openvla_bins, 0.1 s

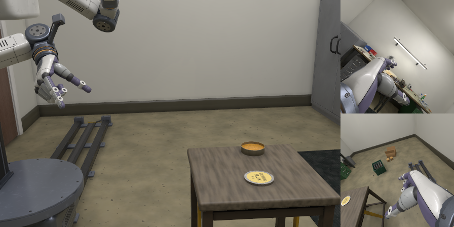R -239 -43 874, 75 66 1, -33 38 -87, 72, tips 15 -12 123, 16 105 124, 6 44 74, -10 40 67, -22 39 60. L -17 -553 1068, 65 12 -75, -68 52 -51, 96, tips 15 12 123, 21 -106 124, 4 -106 125, -13 -107 122, -28 -104 102. Camera 857, -3 -96 -29

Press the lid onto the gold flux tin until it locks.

128 136 130 128 128 128 191 128 128 128 128 128 128 128 128 128 128 128 128 128 128 128 128 136 130 128 128 128 255 128 128 128 128 128 128 128 128 128 128 128 128 128 128 128
